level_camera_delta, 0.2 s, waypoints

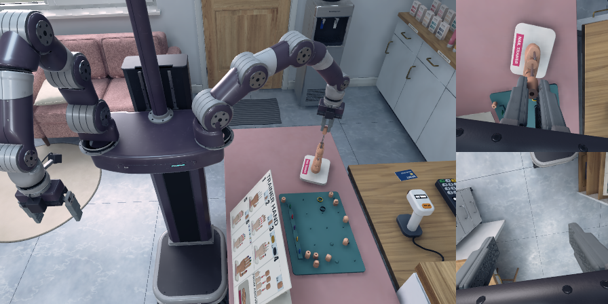R -471 696 473, 0 100 0, 100 0 4, 94. L 382 849 989, -1 100 -1, 94 0 -33, 15. Base. Camera 1105, -2 70 71, 100 3 0

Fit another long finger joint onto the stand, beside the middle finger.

R500500500 L500506499500500500485
